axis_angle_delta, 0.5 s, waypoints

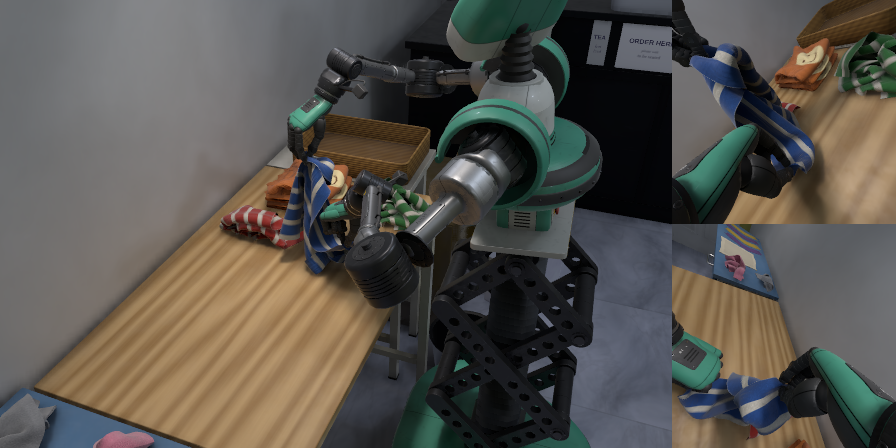R 465 34 268, 0 0 -100, 65 76 0, 0, tips 13 50 120, 20 60 126, 2 54 125, -12 50 122, -28 51 109. L 356 103 102, 0 -1 -100, -88 48 -1, 0, tips 15 -41 123, 16 -56 124, 7 -45 63, -10 -43 56, -22 -42 51. Base. Camera -93 1294 978, 31 -78 -55, -94 -35 -3

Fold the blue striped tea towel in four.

right position: -0.4 0.5 1.4; rotation: 0.02 0.00 -1.00 1.1; thumb: 0.6 2.2 -1.3; index: -0.1 -2.3 -1.0; middle: 0.2 -0.9 -0.5; ring: 0.0 0.0 0.0; little: 0.0 0.0 0.0
left position: 2.1 5.0 6.7; rotation: 0.42 0.90 -0.12 0.5; thumb: 0.4 -2.9 -1.5; index: 0.6 3.0 -1.7; middle: 0.0 0.0 0.1; ring: 0.0 0.0 0.0; little: 0.0 0.0 0.0
base: 0.0 0.0 0.0
